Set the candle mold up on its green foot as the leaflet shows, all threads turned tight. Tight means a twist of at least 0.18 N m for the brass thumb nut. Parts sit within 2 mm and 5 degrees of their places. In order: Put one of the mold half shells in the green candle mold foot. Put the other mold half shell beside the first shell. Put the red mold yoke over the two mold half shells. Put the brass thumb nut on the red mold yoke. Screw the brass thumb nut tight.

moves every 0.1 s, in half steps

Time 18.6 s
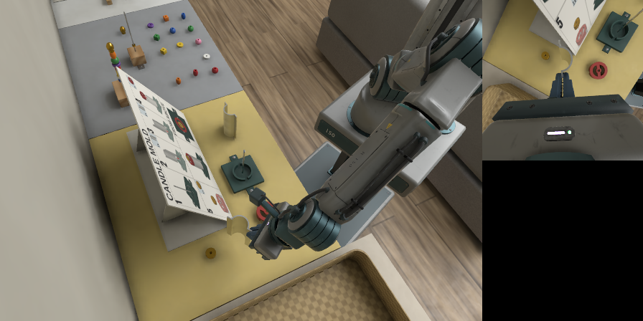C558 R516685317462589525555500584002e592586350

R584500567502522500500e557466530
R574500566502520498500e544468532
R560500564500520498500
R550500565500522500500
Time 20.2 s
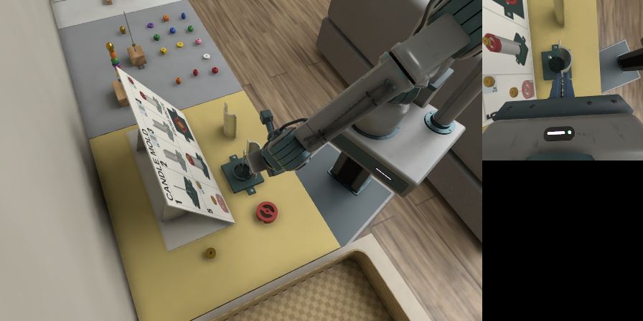C558 R519687366482589542592499540002e593577363

R487502506
hold
hold
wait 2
R498498500
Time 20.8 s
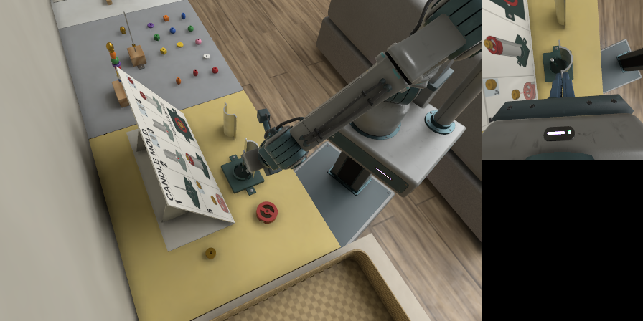C558 R518687366482589542592500540002e591577363

R494498499
R488500496
R485500494
R487504494500498500500
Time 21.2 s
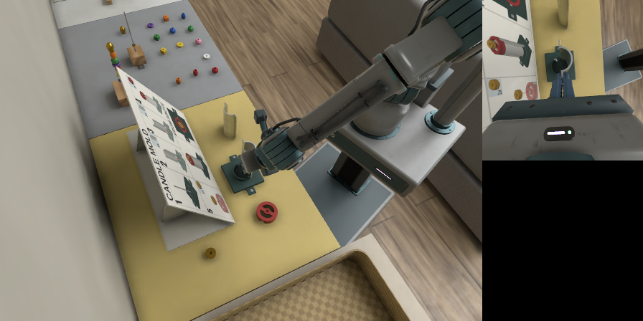C558 R516687366482589542592499540002e590578362

R490508497
R496514499
R498518500
R500520500
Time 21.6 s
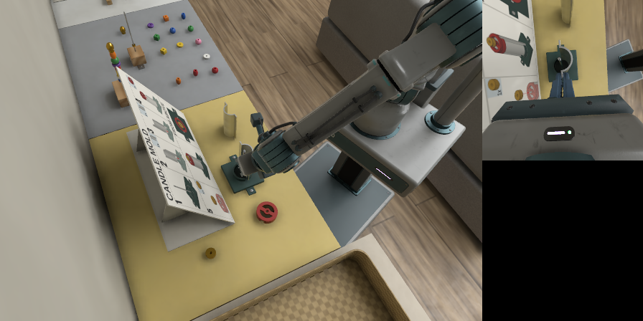C558 R514690365482589542591500541002e588580360

R502518498
R500510498
hold
R500502500
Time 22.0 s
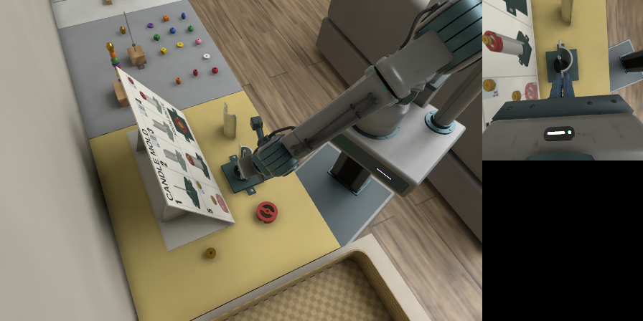C558 R514692365482589542591500541002e587581358

hold
hold
R500504500498500500512
hold
hold
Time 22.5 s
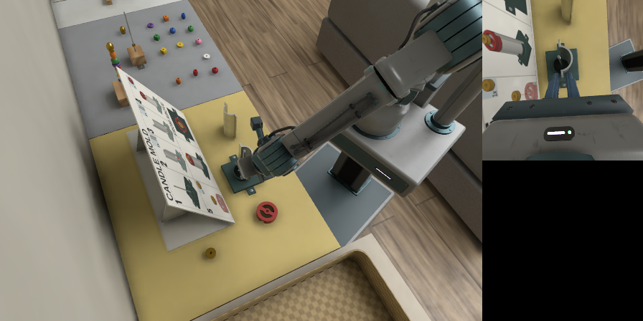C558 R514693365482589542591500541014e587581359

hold
hold
hold
R500490500
R500476500
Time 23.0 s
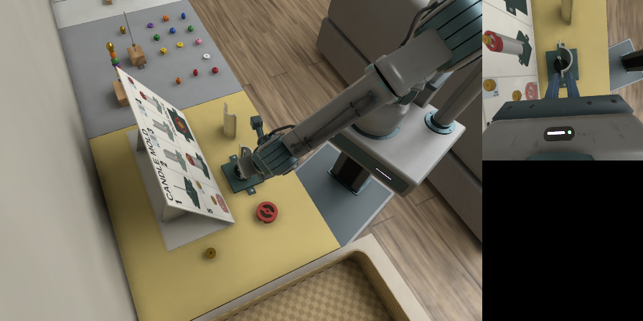C558 R514691365482589541591500541014e587580359

R500456500
R499442504
R496448516494498503500
R490466529485496504500
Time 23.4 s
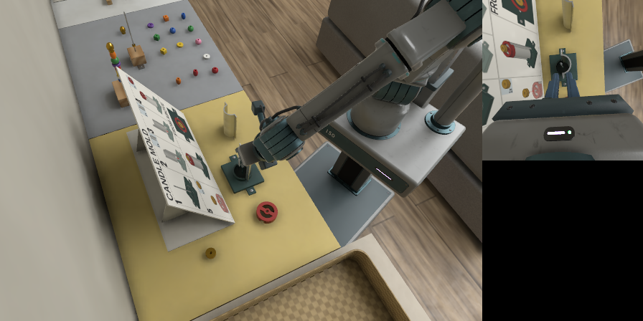C558 R514681367480590538591503542014e591575367

R484484546477496507500
R479494556469494508512
R476498561466492510500
R476500563466492510500
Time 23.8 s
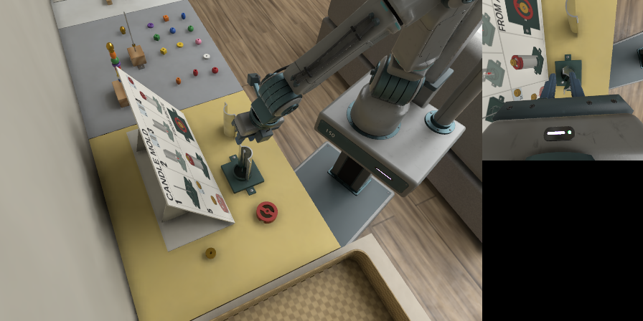C558 R509680379473595516588518544026e591568383

R478500562466492510500
R478498562468492510500
R478498564477494509500
R476498561485496504500
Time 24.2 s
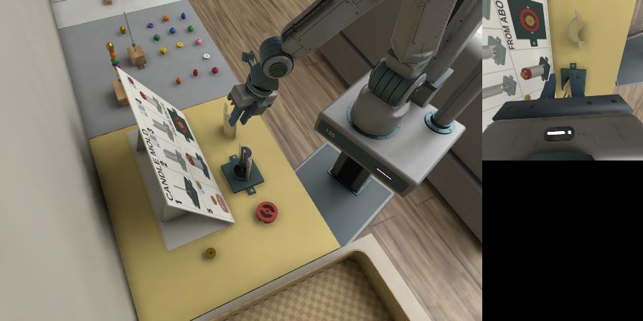C558 R505680393466594495584533543026e589565399

R476500561495496495500
R476502563500496484500
R478508562505498474500
R478514558508498469500e434526477
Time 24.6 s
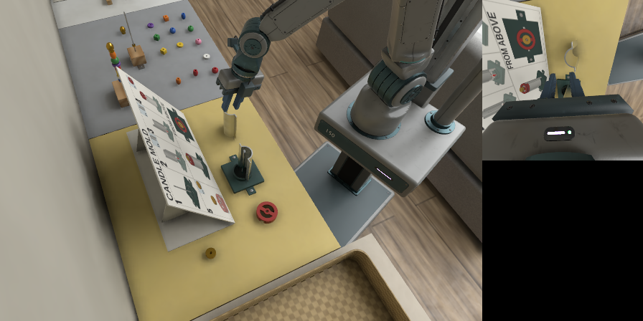C558 R500681406479598495587521544026e581567401

R484520546508498467500
R488520531508498471500
R494514517507500479500
R499506506504500486500
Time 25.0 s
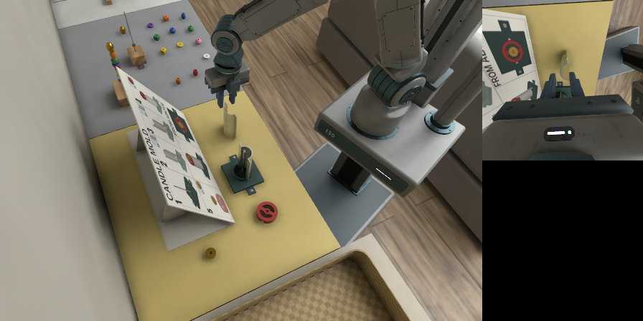C558 R498684412498600500589502546026e568573397

hold
hold
hold
R499506494500492500500
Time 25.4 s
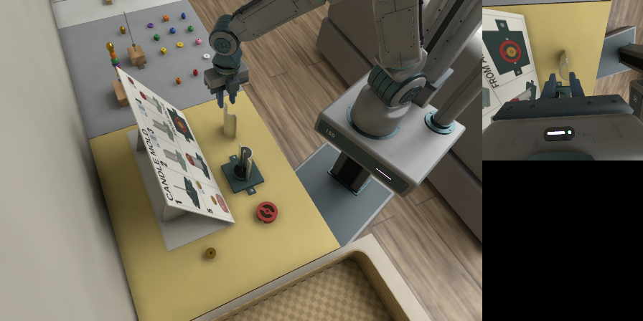C558 R498684412500600500589500546026e567573396

R495512489502486500500
R497526492502488500500
R499538496
R500538500
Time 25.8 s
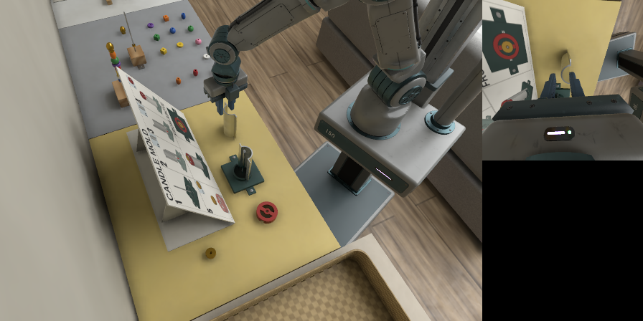C558 R497691410500600501585500552026e564575395

R500530500
R500516500
hold
R500500500
